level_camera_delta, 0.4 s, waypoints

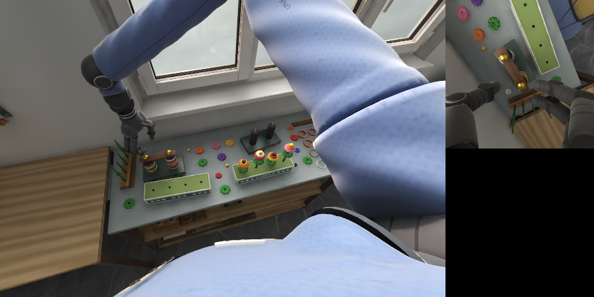R -334 650 471, 0 100 0, -32 0 -95, 57, tips 0 -48 175, 15 32 161, -15 32 161. Base. Head -15 55. Camera 1653, 0 82 57, 100 0 0

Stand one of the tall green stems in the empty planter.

R460515482501466501474t500518484i500491499m500491499 B500500500 E501500
